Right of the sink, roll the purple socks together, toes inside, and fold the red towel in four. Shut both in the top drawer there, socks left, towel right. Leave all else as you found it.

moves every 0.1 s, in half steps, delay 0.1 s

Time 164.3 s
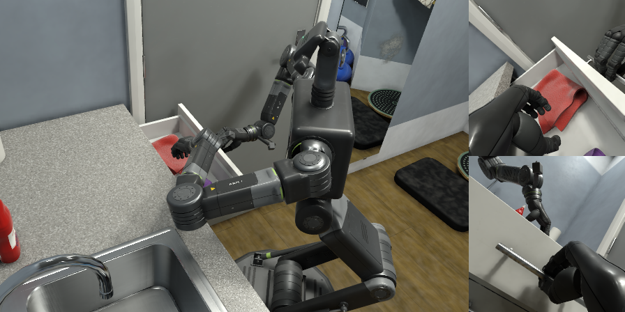C540 R510782594430557457451418469000t515538623i520546623m504544621r488546621l472553610e580716667 L484769564492599511554514417045t515484624i521424626m504423625r487423622l472421609e491718458

hold
L502496496
hold
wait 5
L500516500498492504500r500502500l500502500
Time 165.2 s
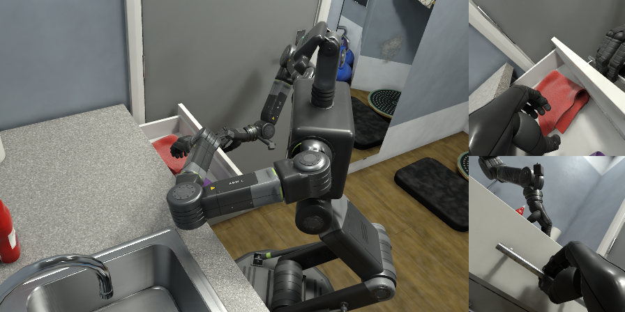C540 R510782594430557457451418469000t515538623i520546623m504544621r488546621l472553610e580716667 L484769564492599512554514417045t515483624i521423625m504423625r487423622l472421609e491718459

L499536502495482509500t500493499i500503500m500502499e504526527
L500550504494476511500t500498500i500501501m500502500
L498550504494476511500t500494499i500502500
L499550502495482509500t501488498i499507499m500504499
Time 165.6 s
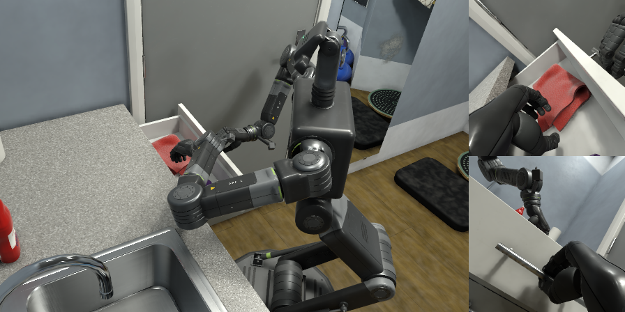C540 R510782594430557458451418469000t515538623i520546623m504544621r488546621l472553610e580716666 L483775565487599508562515423039t515479624i521425625m504425625r488425622l472423609e491723463

L500540500498486508500t500502500i500501500m500501500
L501528498
L501518498t499503502i500501501m500501501r500503500l500503500
L500508500t499498501i500505500m500504500r500506500l500505500
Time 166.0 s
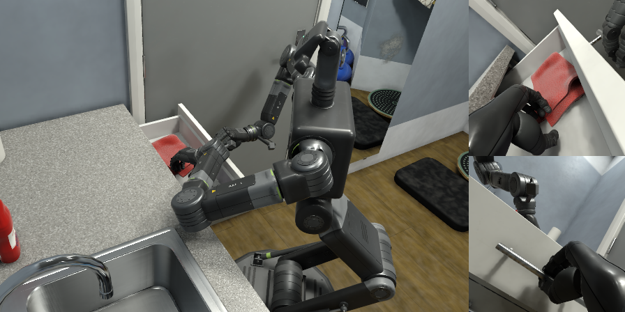C540 R510782594430557457451418469000t515538623i520546623m504544621r488546621l472553610e580716666 L483784565482598504569516429036t516478624i521427625m504427625r488425622l472423609e494730468

L500502500t500496500m500505500l500505500
L500500500502500501500t500494500i500506500m500505500r500506500l500505500
L498500499t500495500i500506500m500505500r500506500l500505500
L498502499501500503500t500496500i500506500m500505500r500506500l500505500
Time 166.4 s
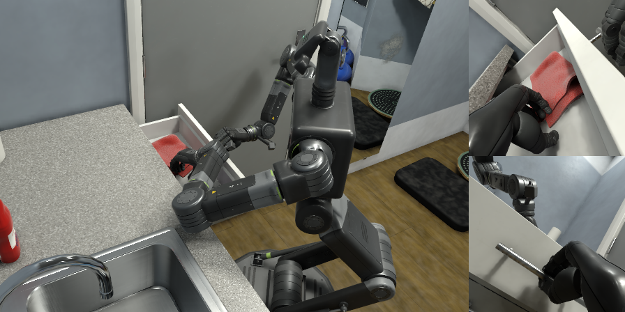C540 R510782594430557458451418469000t515538623i520546623m504544621r488546621l472553610e580716666 L482785566481598505569517429029t515475624i521431626m504431625r488431622l472429609e494731468

L499502502t500495500i500507500m500505500r500506500l500505500
L499502502t500495500i500507500m500505500r500506500l500505500
L500502500502500501500t500495500i500507500m500505500r500506500l500505500e498496504
L500502500t500495500i500508499m500505500r500506500l500505500e497498501
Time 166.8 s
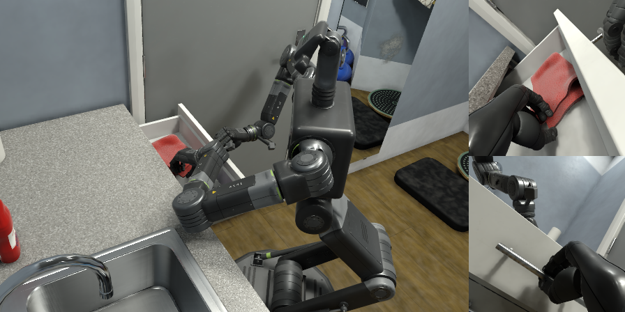C540 R510782594430557458451418469000t515538623i520546623m504544621r488546621l472553610e580716666 L481785567479598506568518429017t515469625i521437626m504437625r488439622l472435609e494732468

Lt500495500i500509499m500505500r500506500l500506500
L500504500500500500500t500495500i500509499m500505500r500506500l501506500
Lt500495500i500503499m500505500r500506499l501506500
L501506498502500501500t500494500m500506500r500506499l500506500
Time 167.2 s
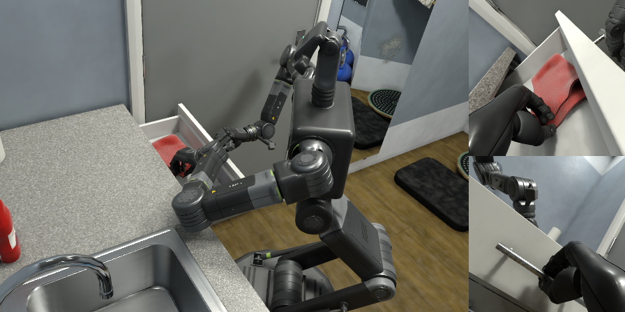C540 R510782594430557457451418469000t515538623i520546623m504544621r488546621l472553610e580716666 L481785567478597507568520430005t515463625i521444626m504443626r487447622l472442609e494731469

L501506498t500494500m500506500r500505500l500505500
L501506498t500494500m500506500l500505500
L501504498t500495499m500506499
L502502496t501483493i499509497m500505497
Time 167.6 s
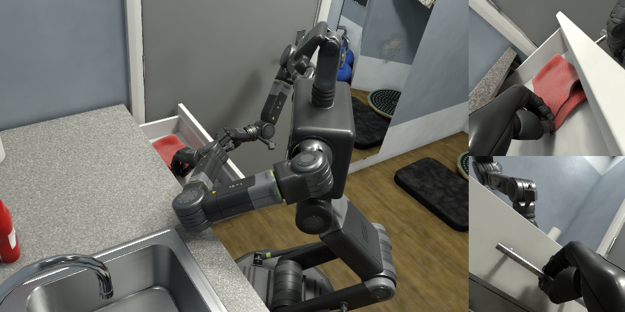C540 R510782594430557458451418469000t515538623i520546623m504544621r488546621l472553610e580716666 L480785568478597508568522430000t515457625i521445625m504449626r487453622l472449610e494732469

L502500496t504465483i499519493m501511494
L502494496t506454472i498526488m501514492
L499486497t507456473i500527487
L493478496498504504500
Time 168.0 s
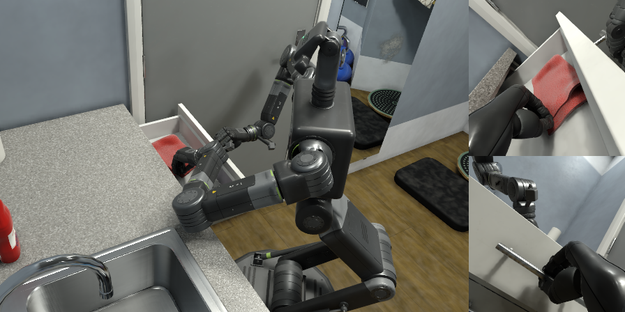C540 R510782594430557457451418469000t515538623i520546623m504544621r488546621l472553610e580716666 L481785568478597508568521430000t515453624i517445626m506451625r487453622l472451609e494732469

L490470497497506505500
L488466498496508507500
L488468498498508508500i497529485
L492478498
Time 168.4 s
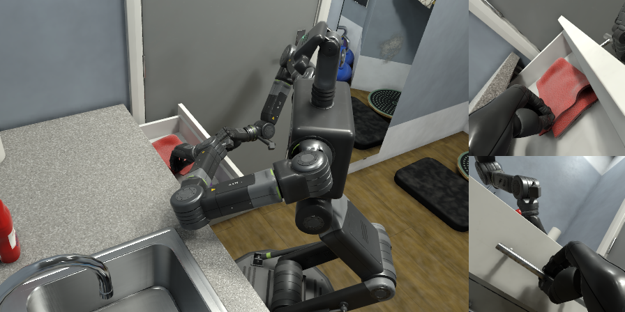C540 R510782594430557457451418469000t515538623i520546623m504544621r488546621l472553610e580716666 L478780568475597507565522427000t515449623i521444627m504454625r487453622l472451609e493728468

hold
hold
Lt500509502i499505499m500495501r500496500l500496500
Lt499510501i499504499m499495501
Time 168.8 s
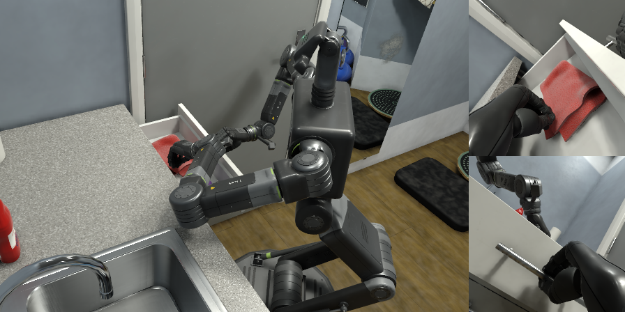C540 R510782594430557457451418469000t515538623i520546623m504544621r488546621l472553610e580716666 L477777568473596507563523426000t515448623i523444627m504454624r487453622l472451609e492727468

Li499504499
Lt499498497i499507498m499498501l500499500
Lt499493497i499507498
L502498496t499497499i500503499
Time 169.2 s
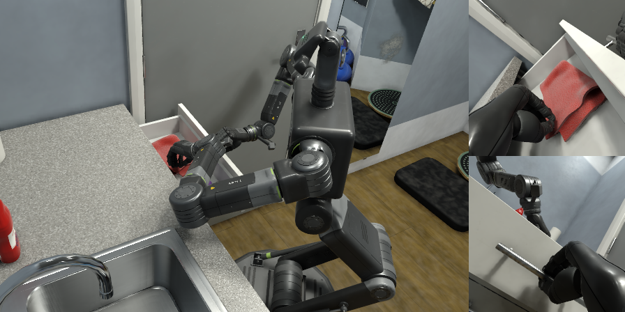C540 R510782594430557457451418469000t515538623i520546623m504544621r488546621l472553610e580716666 L477777568473596507563523426000t515456623i522447626m503451625r487449622l472447609e492727468

Li500503499
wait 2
Lt500500499i499500500m500497500r500497500l500498500
Lt500511501i501490501m500488501r499488501l499491501
Lt500524501i500478501m499481502r500476501l499479501
Lt500526500i500477500m501481500r501481500l500479500
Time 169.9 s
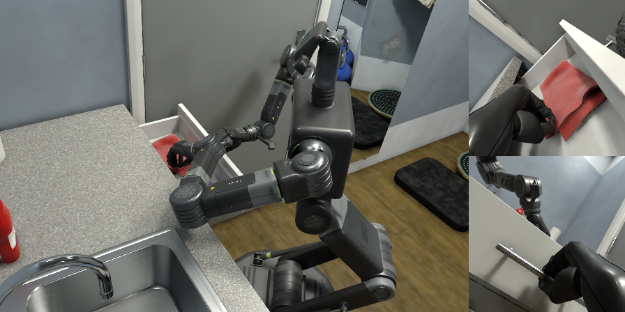C540 R510782594430557457451418469000t515538623i520546623m504544621r488546621l472553610e580716666 L477777568473596507563523426000t515459623i522445627m503447625r487446622l472444610e492727467

Lt500518500i499484499m501485500r501490499
Lm501489499r500493499l501491499
hold
Li499500499
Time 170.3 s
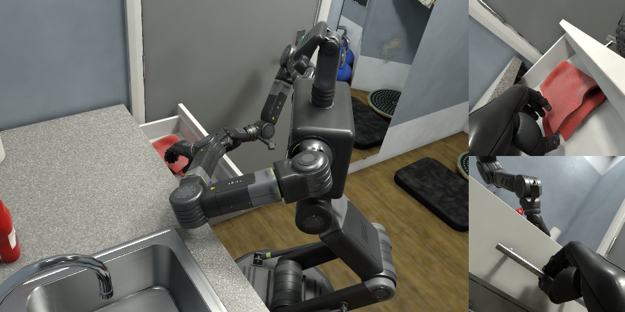C540 R510782594430557457451418469000t515538623i520546623m504544621r488546621l472553610e580716666 L477777568473596507563523426044t514483624i522423626m504426626r488427622l472423610e492727467

hold
hold
L506504497497502496500e496492503
L514514492495504488500e497492501
L517524489494504485500e500496500
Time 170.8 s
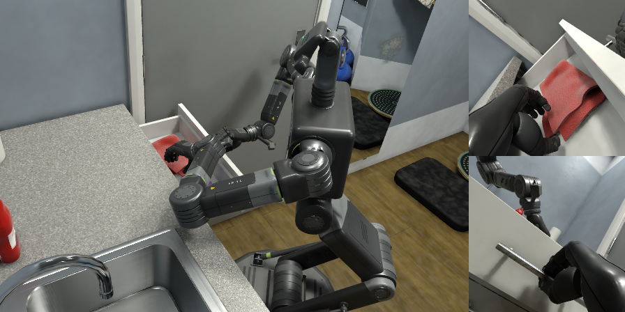C540 R510782594430557458451418469000t515538623i520546623m504544621r488546621l472553610e580716666 L477778567474596507563522425046t514484624i521423625m504423625r487422622l472420610e492726468

L516530488494502485500
L511530492496502491500
L507524495
L504516497t501494500i500505500m500505500r500505500l500504500
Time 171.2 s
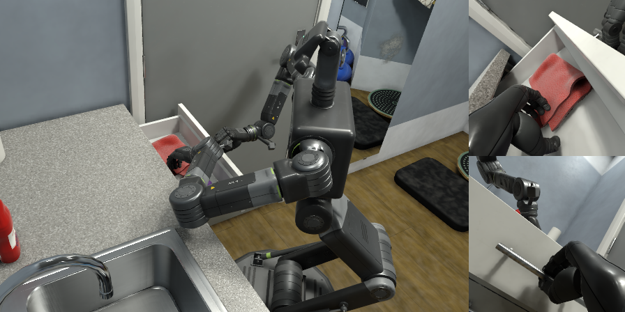C540 R510782594430557458451418469000t515538623i520546623m504544621r488546621l472553610e580716666 L480784566483599503563513423047t514484624i521423625m504423625r487422622l472420610e492726467

Li500505500m500505500
L503508499m500505500r500506500
L503508499t500496500i501505500m500505500r500506500l500504500
L501508498500500500500t500497500i501505500m500505500r500506500l500504500
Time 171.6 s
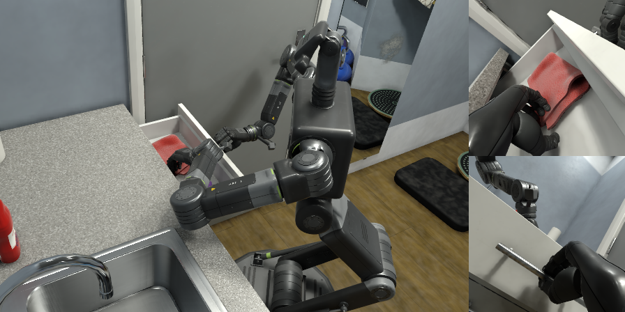C540 R510782594430557458451418469000t515538623i520546623m504544621r488546621l472553610e580716666 L480785566483598504563514423040t515479624i520424625m504425625r487427622l472424610e493728467

L501508498t500497500i501505500m500505500r500506500l500504500
L501508498t500496500i501505500m500506500r500506500l500505500
L503508499499500497500i500505500m500506500r500506500l500505500
L503508499501500498500t500496500i500505500m500506499r500506500l500505500
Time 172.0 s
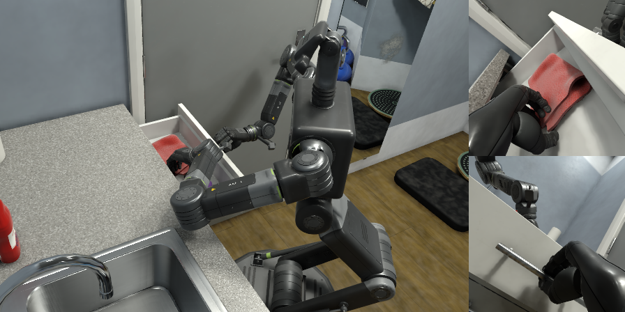C540 R510782594430557458451418469000t515538623i520546623m504544621r488546621l472553610e580716666 L479785567482598505562515423032t515476624i521428625m504429626r487435622l472429610e493728467

L504510497500500500500t500496500i501505500m500507499r500506500l500506500
L502510496t500496500i501505500r500506500l500506500
L501510498498500499500t500496500i501505500m500506500r500506500l500506500
Lt500496500i500505500m500506500r500506500l501506500
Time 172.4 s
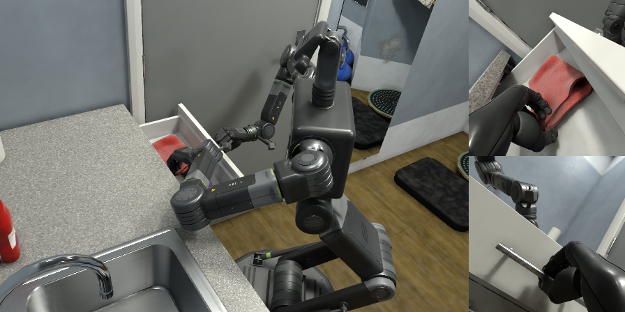C540 R510782594430557458451418469000t515538623i520546623m504544621r488546621l472553610e580716666 L479785567481598506562517424023t515471624i521432625m504434626r487442622l472436610e493729467

L504512497498500499500t499496500i500505500m500506500r500506499l501506500
L504512497500500500500t499496500i500505500m500504499r500506499l500506500
L502512496t500496500i501500500m500501499r500505500l500506500
L502512496t500495500l500506500
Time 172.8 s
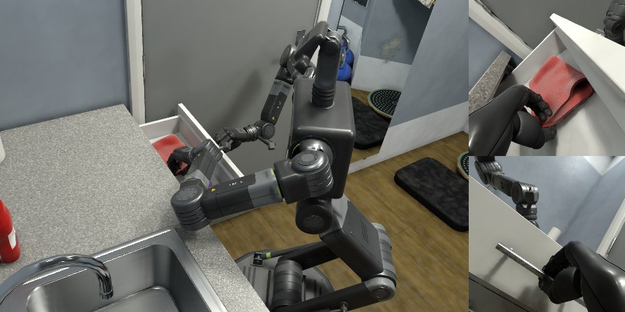C540 R510782594430557458451418469000t515538623i520546623m504544621r488546621l472553610e580716666 L478785568480598507562518424015t515466624i520435626m504438626r487450621l472443610e493729468

Lt500495500l500506499
Lt500495500
L504508497t500494500
L504504497t500494500
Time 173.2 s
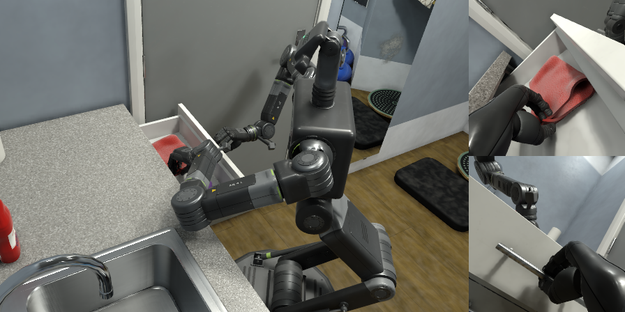C540 R510782594430557458451418469000t515538623i520546623m504544621r488546621l472553610e580716666 L478785568480598508562519424011t515462625i521435625m504437625r487453622l472451609e493729468

L502498496t500492499
L500488496497502501500t500492499
L495478497498504504500t501489496i500505499m500504499r500489500l500490501
L490470497499506506500t503473487i499515496m501509497l501489500e489472499
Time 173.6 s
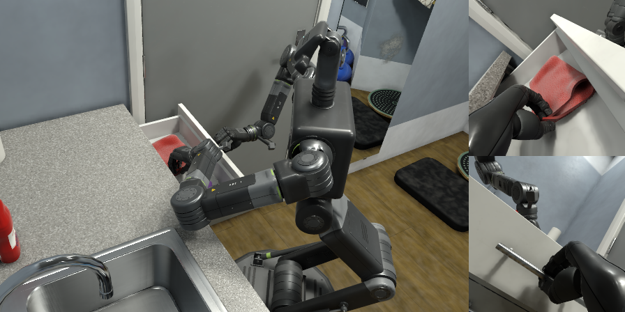C540 R510782594430557457451418469000t515538623i520546623m504544621r488546621l472553610e580716666 L478784568480598507562518423008t515458625i521434626m504436626r487453622l472451609e493728467

L488464496498506508500t505462475i499523491m501513494
L491470495t506460473i499523490m501514494
L497482496498502504500l500499500
hold
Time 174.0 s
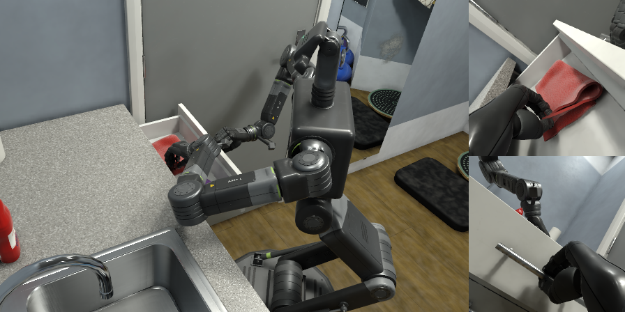C540 R510782594430557458451418469000t515538623i520546623m504544621r488546621l472553610e580716666 L476778568476597506558519421001t515453623i521436625m504437625r487442622l473440609e491723467

hold
hold
L491498491499504502500
L481500485497508505500
L475504479496510507500
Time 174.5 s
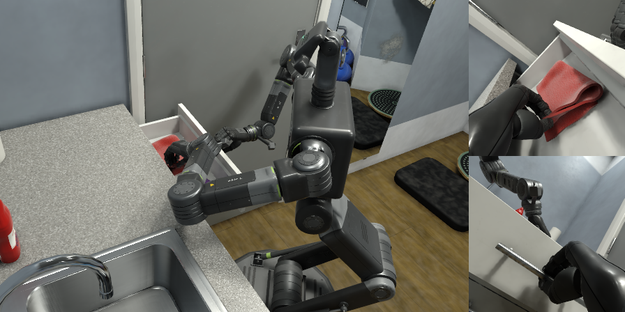C540 R510782594430557457451418469000t515538623i520546623m504544621r488546621l472553610e580716666 L475778567476597506557519420001t515453623i520436625m504437625r487442622l473440609e491723467

L477510479494510506500
L484516480494508503500
L487518482495506502500
L495520488
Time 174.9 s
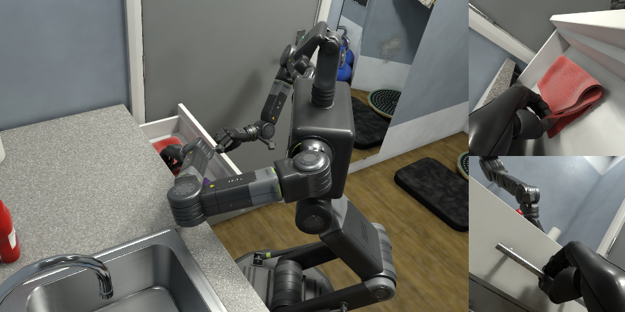C540 R510782594430557458451418469000t515538623i520546623m504544621r488546621l472553610e580716666 L470780564472596504551518416001t515453623i519436625m504437625r487442622l473440609e491721463

L500518491498500499500t507462474m500513494
L504510493498500499500t504475484i501516494m500508496r500497500l499497501
L504502493t501502498i501503499m500499499r500491500l499491501
L507500492t500522501i501494500m501492500r500487500l499488500
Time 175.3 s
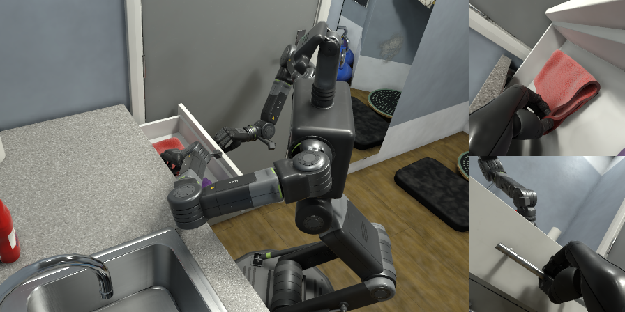C540 R510782594430557458451418469000t515538623i520546623m504544621r488546621l472553610e580716666 L469784562473596502550516415001t515453623i520436625m503437625r487441622l472440609e491722462

L507498492t500525501i501491501m501491501l500489499
L507498492t500525501i501490501m500492501l501494499
L505496491t500510500i501493501m500497500
L505496491t500501500i500495501
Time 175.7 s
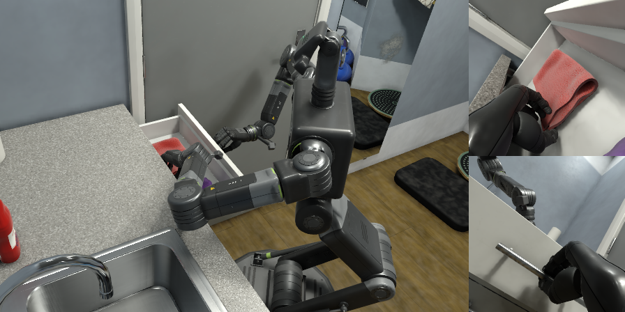C540 R510782594430557458451418469000t515538623i520546623m504544621r488546621l472553610e580716666 L470784561473596502549516415032t515477624i521430625m504429625r487429622l472427609e491722461

L505496491
L506496494
L506496494i499500500
L507496492i500501499
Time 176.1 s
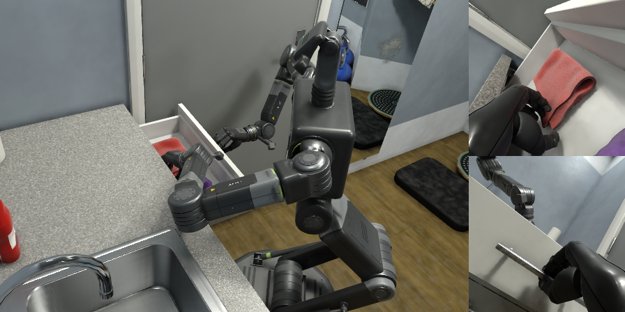C540 R510782594430557458451418469000t515538623i520546623m504544621r488546621l472553610e580716666 L471783559473596502549516415037t515478624i521425626m504428625r487428622l473426609e492722460

L505494491i500502499
L510486490498500499500i500503499
L515472485i500503500e495476493
L522452485499500497500
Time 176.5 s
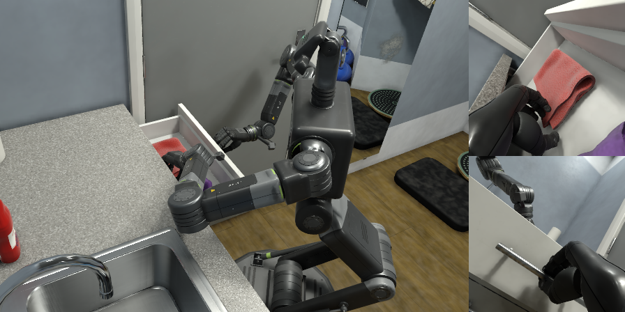C540 R510782594430557458451418469000t515538623i520546623m504544621r488546621l472553610e580716666 L472782558473596502550516415036t515478624i521426625m504428625r487428622l473426609e492721459

L527434487500498496500t500501500i500500501m500499500r500499500l500499500
L530418491505494491500
L530406491508490489500e495452488
L530398487510486485500e496446482
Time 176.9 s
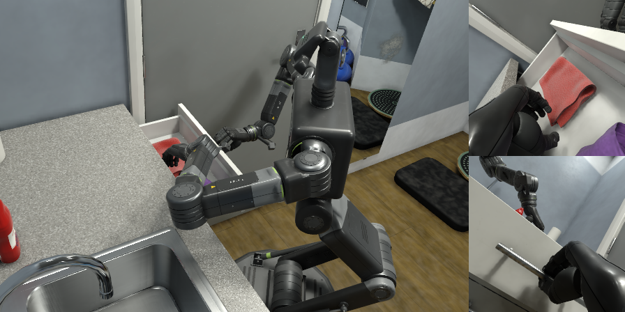C540 R510782594430557457451418469000t515538623i520546623m504544621r488546621l472553610e580716666 L477771556476597502552514416036t515478624i521428626m504428625r487428622l473426609e491714456

L531394485512484482500e499448481
L526410485512484482500e502460480
L521426486510486485500e501466485
L514458492507492492500
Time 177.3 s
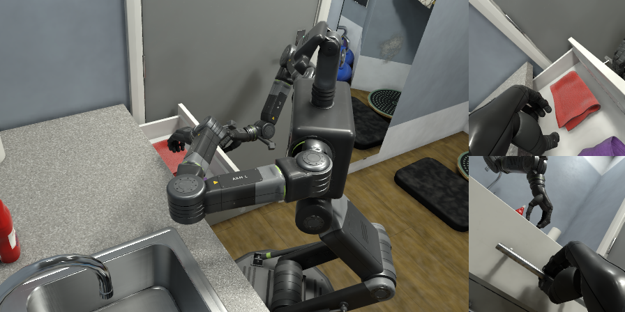C540 R510782594430557458451418469000t515538623i520546623m504544621r488546621l472553610e580716666 L483751554487599508562515423036t515479624i521428626m504427625r487428622l473426609e490704452

hold
hold
hold
R481484490496502503500 L504478484500498500500t500502500i500498499m500498500r500498500l500497500
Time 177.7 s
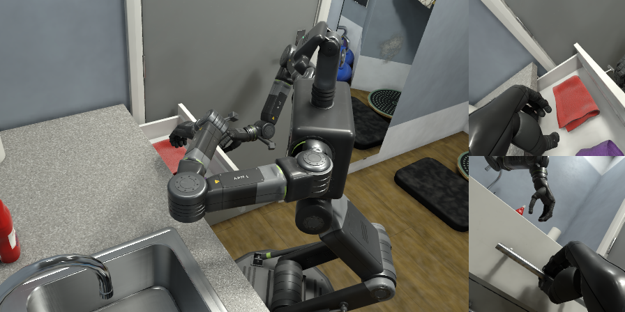C540 R510782594430557457451418469000t515538623i520546623m504544621r488546621l472553610e580716666 L484746553490599511565514426036t515479624i521428626m504427625r487428622l473426609e491702451

R457484474495502504500 L508458468500494500500
R430484457495500509500l501496499 L508438452502492501500l500498500
R414486449495500509500 L508432443502490501500
R406486442494502511500e430546474 L507426436502488501500
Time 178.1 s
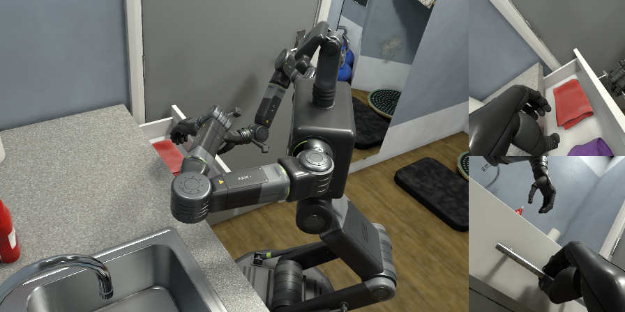C540 R501782589428554456454416471000t515538623i520546623m504544621r488545621l472552610e575721665 L486737547489599511568515428040t515480624i521426625m504426625r487426622l472423609e492698446

R404488441493502510500 L510426431502486501500
R406488442493502510500 L510430426500484500500e535456444
R408490443493502510500t507540476i498481490m501497498r501496498l502495498 L511436422500482500500e541460441
R408490443494502511500 L511442417501478503500e548464437
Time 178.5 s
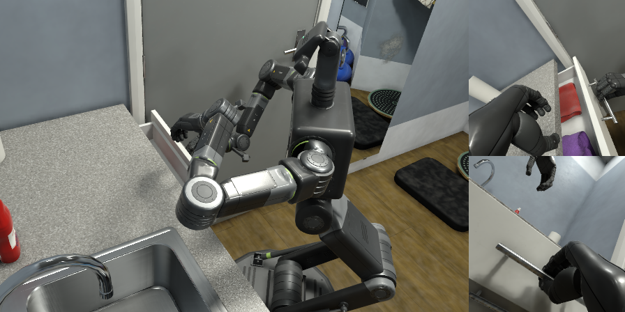C540 R482782578425547454460412475000t515539623i520546623m504544621r488545621l471553610e561731659 L487723533488599511575516436040t515481624i521426625m504425625r487426622l472423609e498690435

R408490443494502511500 L511450417501478503500
R411492445495502509500t507541476r500498499 L510458428500482500500
R420492450493502508500m499496498r500499500 L505468444500486500500
R434492458493502508500 L504480468500492500500
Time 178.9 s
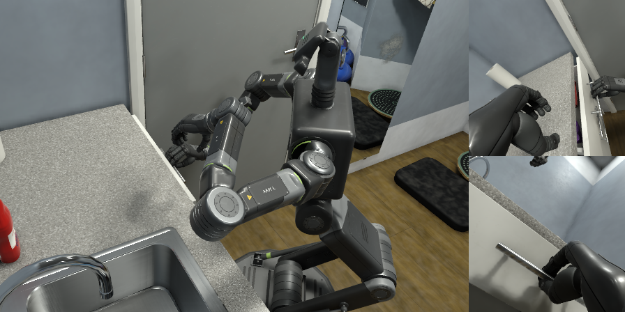C540 R465781567422540452466408479000t515539623i521546624m506544621r488543620l472552610e547739648 L489713517485598509583517447040t515481624i521426625m504425625r487426622l472423609e508685422

R447492467494502506500 L502492488500496500500
R460494474497500505500i498480489
R470494479
R478492486499502502500i498479488
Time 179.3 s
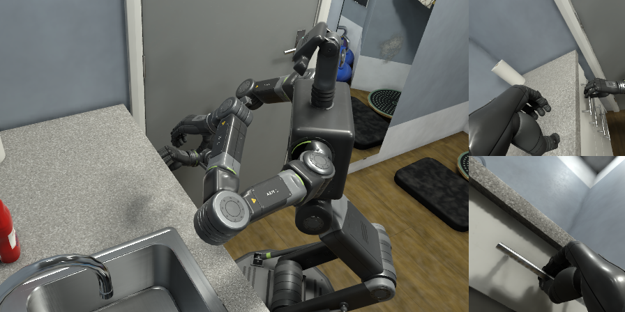C540 R454781561420535451471406481000t514539623i521546624m504544621r488544620l471552610e539744640 L488712514485598509585518450040t515481624i521426625m504425625r487426622l472423609e511684420

R485492490
R494494494i498478487
R499492497
hold
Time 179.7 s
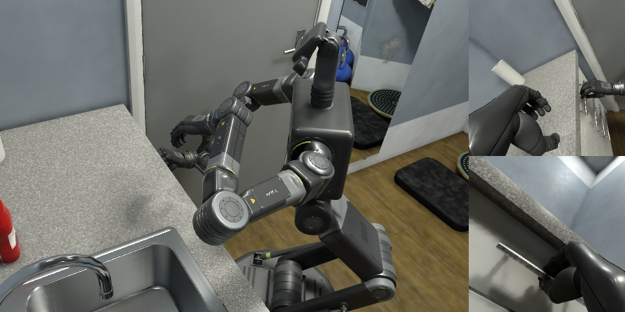C540 R451781559420534451471406482000t514539623i520546624m504544621r488544620l471552610e537745636 L488712514485598509585517450040t515481624i521426625m504425625r487426622l472423609e511684420

Rt506532484i498484491l502497499 L503498499
R499494497t502512496i499494497m500499499r500500499l501499500
Rt500499500i500501500m500501500r500501500l500501500
Ri500502500m500502500r500502500l500502500
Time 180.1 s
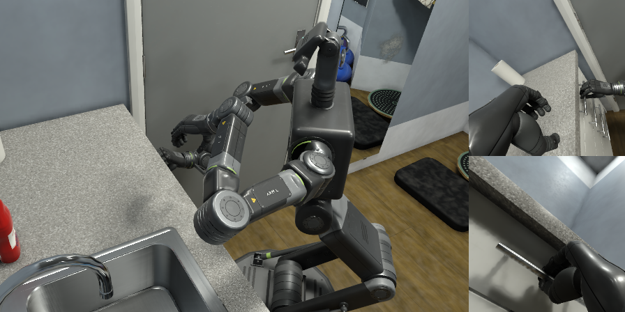C540 R450781559419534451471406482000t514537623i520546624m504543621r488543620l472552610e537745636 L489712514485598509585517450040t515481624i521426625m504425625r487426622l472423609e511684420

R500496500t500500499i500503500m500503500r500503501l500503500
Rt500501499i500503500m500503500r500503501l500503500
Rt501497500i500508501m499508502r499508501l499508500
Rt501490500i500516501m499515503r499521502l500514500
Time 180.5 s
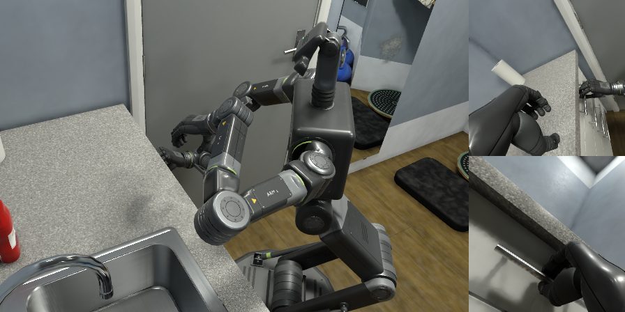C540 R450780558419534451471406482000t514534623i520549623m504547621r488547621l472555610e536745636 L489712514485598509585518450040t515481624i521426625m504425625r487426622l472423609e511684420

Rt501482501i500520502m500516503r499523501l500516499
Rt501486500i500517501m500518502r500516500
Rt500495501m500513502r500509499l501508499
Rt500502500m500508501
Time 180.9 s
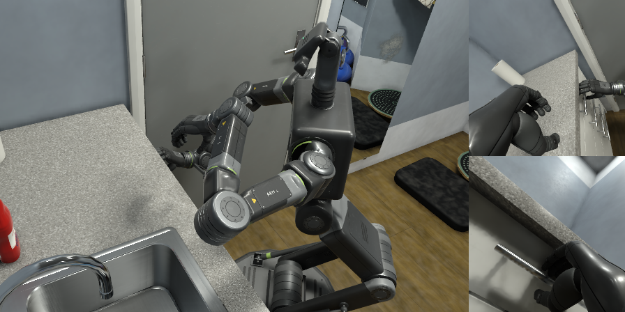C540 R450780558419534452471406482035t515518624i521570625m504567624r487569622l472572609e536745636 L489712514485598509585517450040t515481624i521426625m504425625r487426622l472423609e511684420

hold
Ri501501500
R504498502
R516496509
R532496517501500498500
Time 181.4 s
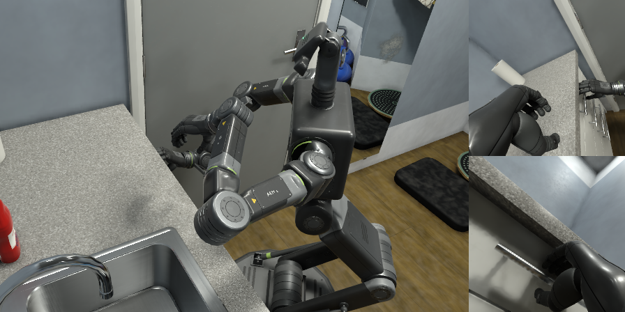C540 R450781559419534452471406482036t515521624i521572625m504572625r487572621l473575609e536745636 L489712514485598509585518450040t515481624i521426625m504425625r487426622l472423609e511684420

R545494527e525482534
R553492533502500496500t500498500i499502500m500502500r500502500l500502500
R560486537503500495500
R568482539505500491500
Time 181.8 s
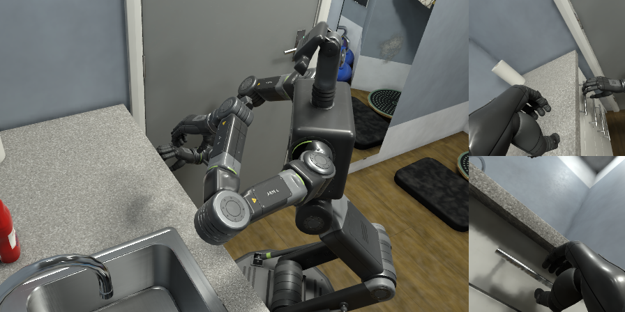C540 R460780564420537452469407481038t515520624i521573625m504573625r487573621l473576609e541742642 L489712514485598509585518450040t515481624i521426625m504425625r487426622l472423609e511684420

R566474538506498489500
R565470540508498486500
R554468534509500487500
R545470527508500489500
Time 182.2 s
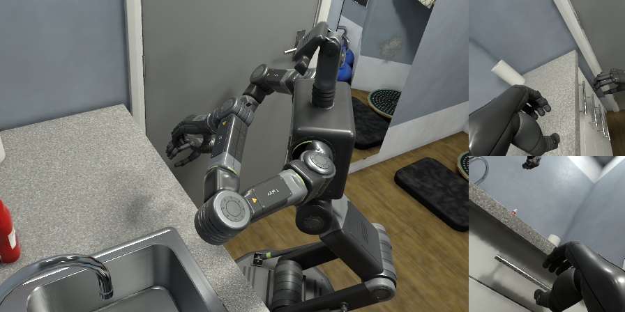C540 R473775572424546454461411477040t515519624i521574625m504574625r487574621l473577609e552734654 L489712514485598509585518450040t515481624i521426625m504425625r487426622l472423609e511684420

R526480514
hold
hold
hold
